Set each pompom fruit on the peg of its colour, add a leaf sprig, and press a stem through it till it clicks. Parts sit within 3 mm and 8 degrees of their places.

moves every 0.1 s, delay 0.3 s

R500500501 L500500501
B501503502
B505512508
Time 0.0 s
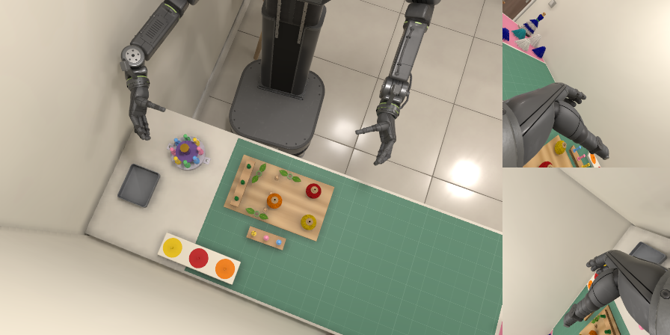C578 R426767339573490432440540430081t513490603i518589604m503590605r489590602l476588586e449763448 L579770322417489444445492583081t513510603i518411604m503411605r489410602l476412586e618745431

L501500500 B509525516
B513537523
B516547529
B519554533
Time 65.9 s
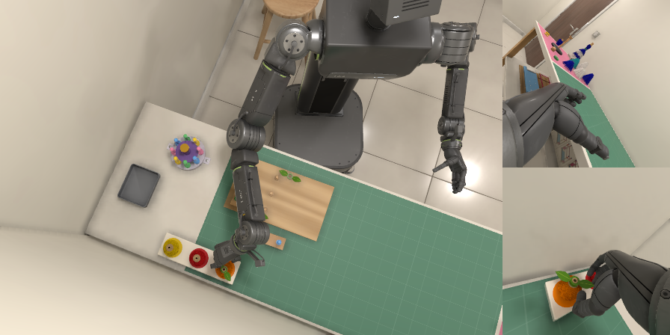C578 R477821242501596473406492466018t514518590i514561591m505536562r492534555l482533550e489788338 L658826309434490426426492567081t513510603i518411604m503411605r489410602l476412586e669801424

R533511556503474497500
R533511556502474497500
R532511556502474497500
R532510556502474498500
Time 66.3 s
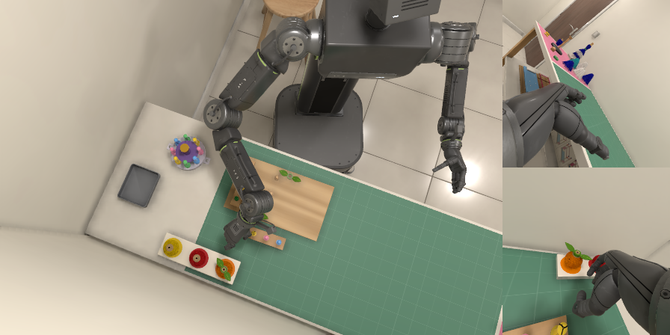C578 R487824259509597476419493442018t514518590i514561591m505536562r492534555l482533550e473788354 L658826309434490426426492567081t513510603i518411604m503411605r489410602l476412586e669801424

R532510555502474498500
R532510555502474498500
R532510554502475497500
R532510555502475497500
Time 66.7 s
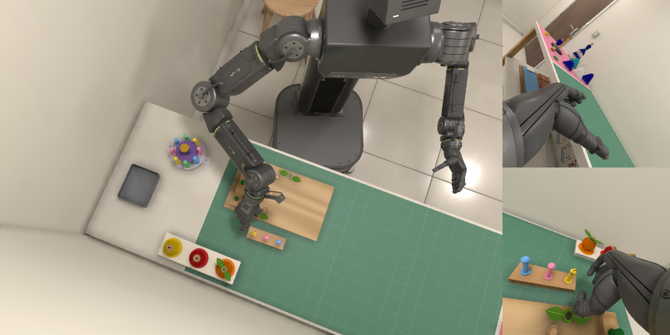C578 R498827277517597482438496422018t514518590i514561591m505536562r492534555l482533550e463786368 L658826309434490426426492567081t513510603i518411604m503411605r489410602l476412586e669801424

R532510555501475497500
R532510555501474498500
R532511552501475498500
R530513543502479498500
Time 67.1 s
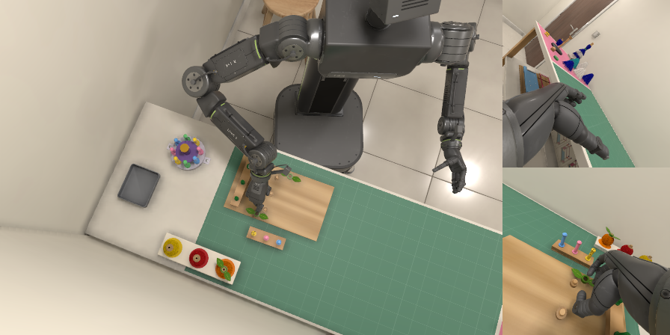C578 R508830294523597489462498408018t514518590i514561591m505536562r492534555l482533550e457780378 L658826309434490426426492567081t513510603i518411604m503411605r489410602l476412586e669801424

R526514531501485498500
R518511518
hold
hold
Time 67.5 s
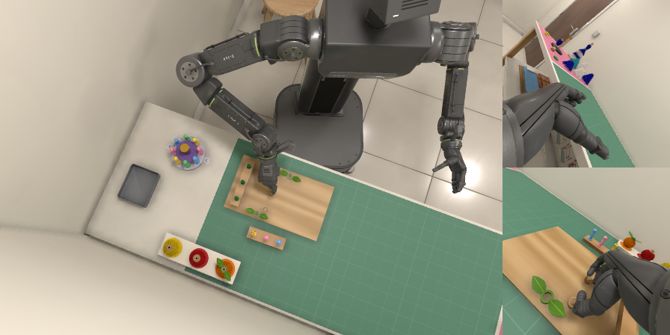C578 R518834310526596496487499401018t514518590i514561591m505536562r492534555l482533550e454775384 L658826309434490426426492567081t513510603i518411604m503411605r489410602l476412586e669801424

R501501502
hold
hold
hold
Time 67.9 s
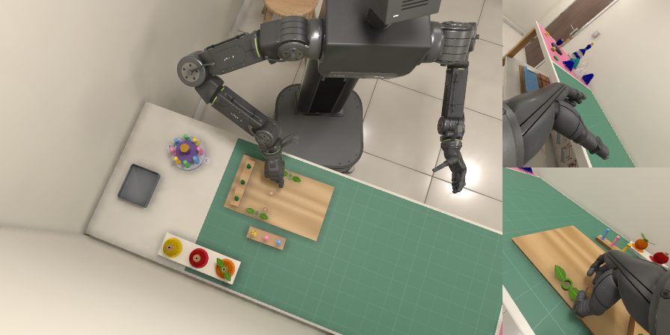C578 R523837315528596498494500400018t514518590i514561591m505536562r492534555l482533550e454777385 L658826309434490426426492567081t513510603i518411604m503411605r489410602l476412586e669801424

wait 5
R507504500
R514509499500499500500
R518513499
R518515499
R513516500
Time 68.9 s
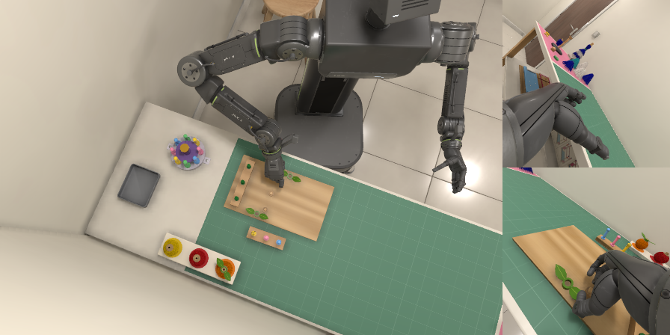C578 R523837315528596499494500400018t514518590i514561591m505536562r492534555l482533550e455777385 L658826309434490426426492567081t513510603i518411604m503411605r489410602l476412586e669801424

R508515500
R503510501
R501505500
hold
